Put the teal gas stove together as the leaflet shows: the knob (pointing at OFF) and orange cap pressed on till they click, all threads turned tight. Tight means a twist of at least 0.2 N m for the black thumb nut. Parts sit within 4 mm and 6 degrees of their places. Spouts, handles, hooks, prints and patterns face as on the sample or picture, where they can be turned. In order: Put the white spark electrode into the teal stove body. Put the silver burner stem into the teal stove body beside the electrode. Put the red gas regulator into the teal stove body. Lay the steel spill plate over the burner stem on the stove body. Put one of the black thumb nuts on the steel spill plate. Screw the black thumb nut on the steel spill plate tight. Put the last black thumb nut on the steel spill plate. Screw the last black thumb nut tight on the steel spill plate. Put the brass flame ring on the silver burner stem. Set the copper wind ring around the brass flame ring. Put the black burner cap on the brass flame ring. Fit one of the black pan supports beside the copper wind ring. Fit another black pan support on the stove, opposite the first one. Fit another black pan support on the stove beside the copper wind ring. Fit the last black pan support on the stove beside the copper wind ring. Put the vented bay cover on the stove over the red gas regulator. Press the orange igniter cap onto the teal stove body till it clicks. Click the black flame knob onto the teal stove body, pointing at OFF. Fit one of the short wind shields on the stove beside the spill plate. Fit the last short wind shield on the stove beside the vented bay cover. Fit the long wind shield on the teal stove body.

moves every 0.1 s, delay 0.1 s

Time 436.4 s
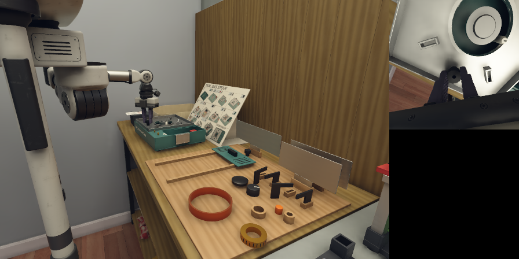C517 R439573515499600499592501460023e361512471

R501501501501558498500
R501501501500558498500e499513501
R501501501500559499500
R501501501500559499500
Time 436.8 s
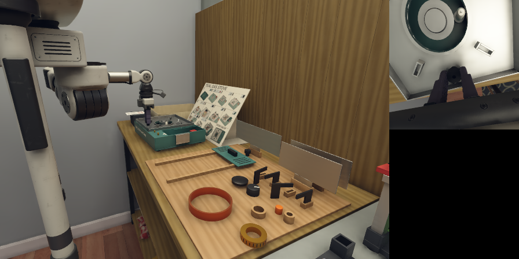C517 R439573515499600500534500406023e360515471

R501501501500559499500
R501501501500559499500
R501501501500559499500
R501501500500559499500
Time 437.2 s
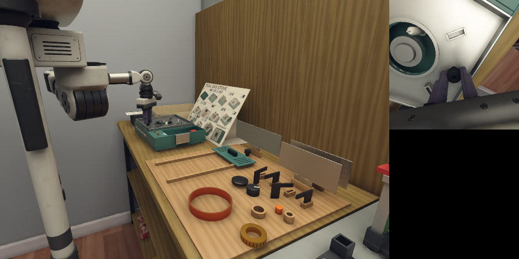C517 R439573515499600500454499411023e360518471

R501501500500559499500
R501501500500559499500
R501501500500558499500e499509500
R501501501500558499500
